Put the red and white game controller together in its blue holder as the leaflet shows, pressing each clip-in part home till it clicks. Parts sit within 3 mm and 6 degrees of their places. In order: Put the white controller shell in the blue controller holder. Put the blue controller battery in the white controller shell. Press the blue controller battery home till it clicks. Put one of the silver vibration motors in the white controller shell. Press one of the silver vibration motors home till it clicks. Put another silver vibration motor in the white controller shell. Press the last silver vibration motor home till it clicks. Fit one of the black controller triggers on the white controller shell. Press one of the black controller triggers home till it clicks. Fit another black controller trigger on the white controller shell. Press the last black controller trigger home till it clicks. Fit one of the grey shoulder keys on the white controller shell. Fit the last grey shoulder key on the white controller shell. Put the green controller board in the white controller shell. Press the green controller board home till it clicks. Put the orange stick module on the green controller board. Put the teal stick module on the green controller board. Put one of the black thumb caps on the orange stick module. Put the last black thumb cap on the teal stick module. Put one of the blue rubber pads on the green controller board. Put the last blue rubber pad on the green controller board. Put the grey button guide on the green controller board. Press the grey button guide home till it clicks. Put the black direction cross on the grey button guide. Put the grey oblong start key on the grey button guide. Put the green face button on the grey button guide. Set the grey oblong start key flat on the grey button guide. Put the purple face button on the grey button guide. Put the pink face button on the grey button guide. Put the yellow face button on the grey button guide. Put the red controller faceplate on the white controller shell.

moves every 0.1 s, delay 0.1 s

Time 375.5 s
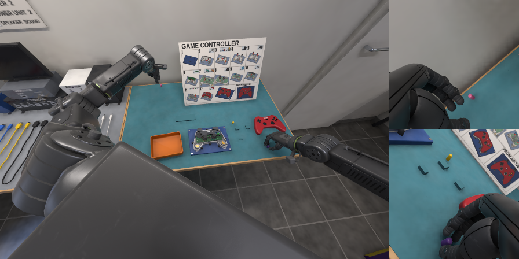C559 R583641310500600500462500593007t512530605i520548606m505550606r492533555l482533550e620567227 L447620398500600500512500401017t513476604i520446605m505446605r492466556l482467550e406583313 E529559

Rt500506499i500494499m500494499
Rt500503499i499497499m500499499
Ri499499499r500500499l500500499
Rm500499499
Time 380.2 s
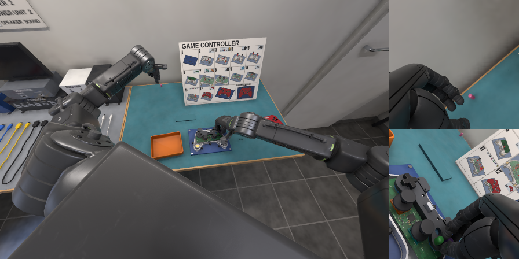C559 R527633325503600502454500589002t512531605i520545605m506548605r492534554l482533549e599573264 L447620398500600500512500401017t513476604i520446605m505446605r492466556l482467550e406583313 E529559

hold
hold
hold
hold
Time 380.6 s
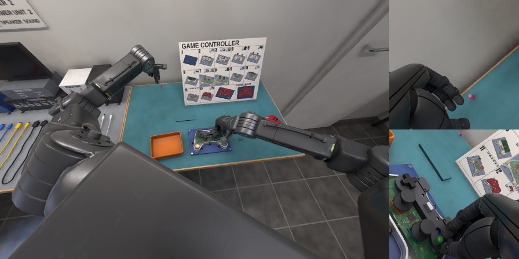C559 R527633325504600502454500589002t513532605i520545605m506548605r492534554l482533549e599573263 L447620398500600500512500401017t513476604i520446605m505446605r492466556l482467550e406583313 E529559

Rt500503499l500500499 L500502504
Rt500502500i500499500m500499500 L499507512
Rt500499500i500501500m500501500l500500501 L497516525
Rt500499500l500500501 L496523535
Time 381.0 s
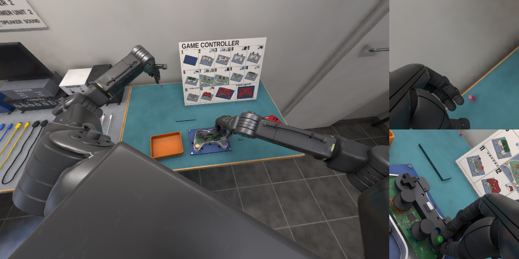C559 R527633325504600502454500589003t512531605i520545605m506548606r492534553l482533548e599573264 L447622402500600499512499401017t513476604i520446605m505446605r492466556l482467550e409585315 E529559

R500499498t500498500i500502500m500502500 L496527536
R500498498t500498500i500503500m500503500 L497527532
R500495498t500498500i500503500 L497523522
R502491499i500503500m500501500r500500501 L498517512
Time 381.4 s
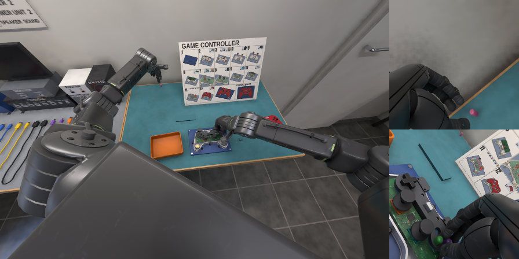C559 R527633325504600502454500589008t512529605i520548605m506551606r492534553l482533549e599573263 L446631413500600499512499401017t513476604i520446605m505446605r492466556l482467550e419588320 E529559

R508485503500499500500m500499500 L499510505
R517481509500497500500t500500499r500500501l500500501
R534485520499495501500r500500501
R550491531499492502500
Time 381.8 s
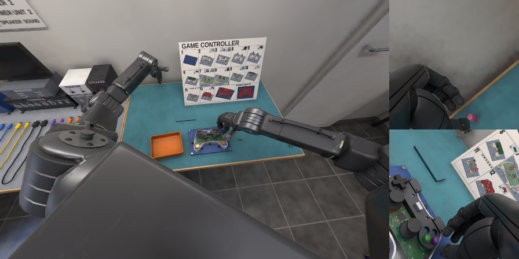C559 R532628328504600501452501588009t512529604i520549605m506550606r492534555l482533550e601569262 L445634415500600500512500401017t513476604i520446605m505446605r492466556l482467550e421589320 E529559

R560498537499491502500
R562503538500491503500
R555506533500492502500
R545509526500494502500
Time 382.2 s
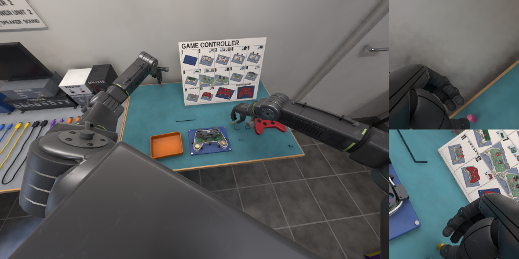C559 R553629342501600500442501582009t512528604i520550605m506550605r492534555l482533550e603566261 L445634415500600500512500401017t513476604i520446605m505446605r492466556l482467550e421589320 E529559

R531510517500495501500r500499501
R519510510
R509507504
hold
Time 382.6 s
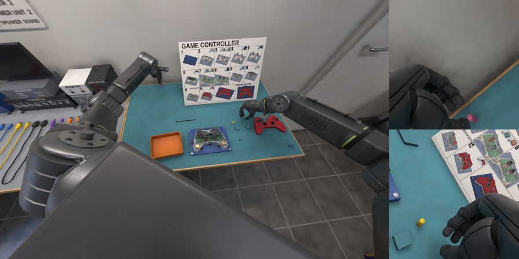C559 R559632345500600499440500580009t512528604i520550605m506550605r492533556l482533550e602569261 L445634415500600500512500401017t513476604i520446605m505446605r492466556l482467550e421589320 E529559

R501501499
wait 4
L501498498
hold
hold
hold
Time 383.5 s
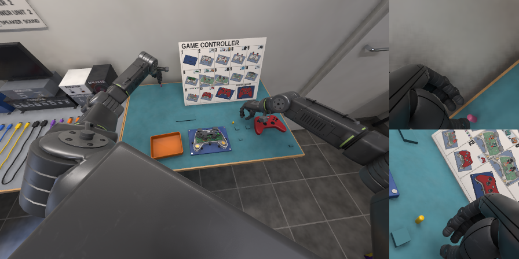C559 R559632346500600500440500580009t512528604i520550605m506550605r492533556l482533550e602570261 L445634415500600500512500401017t513476604i520446605m505446605r492466556l482467550e421589320 E529559

L501503498
L501508498
L501513498
L500516498
L500515498
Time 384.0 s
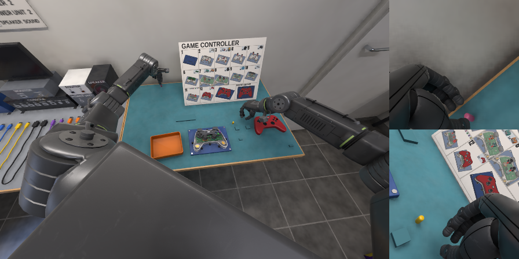C559 R559632346500600500440500580009t512528604i520550605m506550605r492533556l482533550e602570261 L446637415500600500512500401017t513476604i520446605m505446605r492466556l482467550e422590320 E529559

L500511498
hold
hold
hold
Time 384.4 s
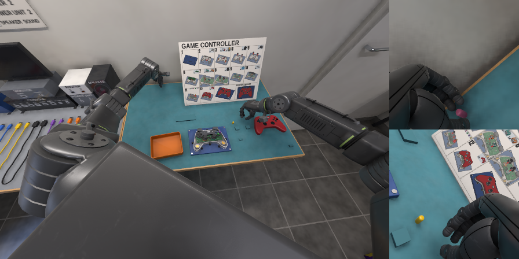C559 R559632346500600500440500580009t512528604i520550605m506550605r492533556l482533550e602570261 L445641414500600500512500401017t513476604i520446605m505446605r492466556l482467550e423591320 E529559

hold
Lt500495500i500505500m500504500
hold
Lt500495500i500505500m500504500
Lt500495500i500505500m500504500
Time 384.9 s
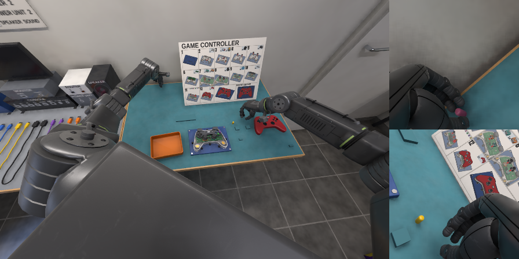C559 R559632346500600500440500580009t512528604i520550605m506550605r492533556l482533550e602570261 L445641414500600500512500401009t513472604i520450605m505449605r492466556l482467550e423591320 E529559

Lt500496500i500505500m500504500
Lt500496500i500505500m500504500
Lt500499500i500504500m500501500
Lt500497499i500501499r500500499l500500499
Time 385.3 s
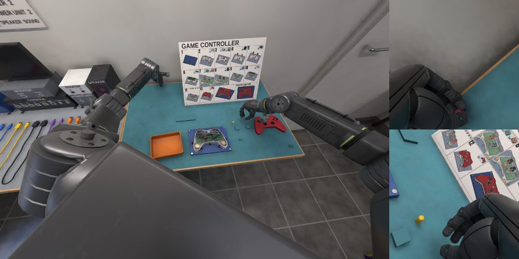C559 R559632346500600500440500580009t512528604i520550605m506550605r492533556l482533550e602570261 L445641414500600500512500401002t513469605i520455606m505452605r492466556l482467550e423591320 E529559

hold
Li500499499m500501499r500500498
Lt500498499l501500499
hold
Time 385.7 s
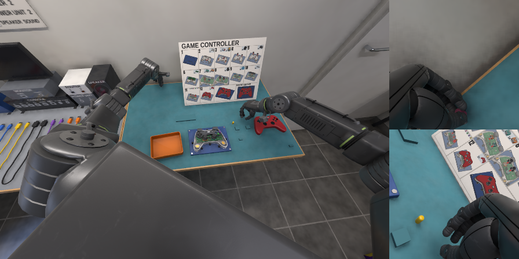C559 R559632346500600500440500580009t512528604i520550605m506550605r492533556l482533550e602570261 L445641414500600500512500401002t513468604i520455605m505452605r492466554l482467549e423591320 E529559

hold
hold
L500496498
L501490498
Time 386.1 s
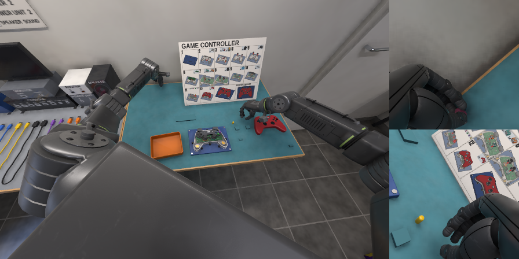C559 R559632346500600500440500580009t512528604i520550605m506550605r492533556l482533550e602570261 L445641414500600500512500401002t513468604i520455605m505452605r492466553l482467549e422591320 E529559

L503479495
L507469490
L520464476
L533466460
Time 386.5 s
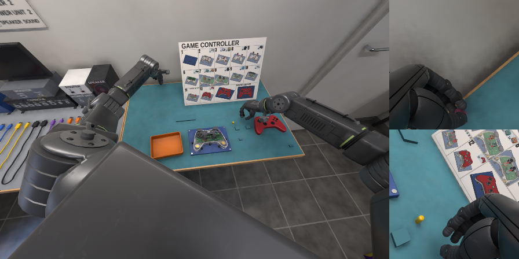C559 R559632346500600500440500580009t512528604i520550605m506550605r492533556l482533550e602570261 L447634413500600500512500401002t513468604i520455605m505452605r492466553l482467549e419589319 E529559

L545473446500500501500e482497490
L552481438e483490494
L554488437e487484501
L553491439e491473509
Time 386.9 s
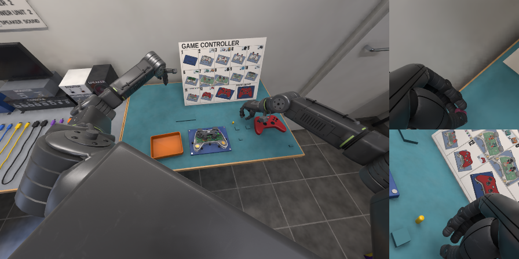C559 R559632346500600500440500580009t512528604i520550605m506550605r492533556l482533550e602570261 L461626397499600501512501401002t513468604i520454605m505452605r492466553l482467549e413587316 E529559

L550493442e496459518
L546494445498500500500e503446525
L541496447e510439528
L540497447e523434531
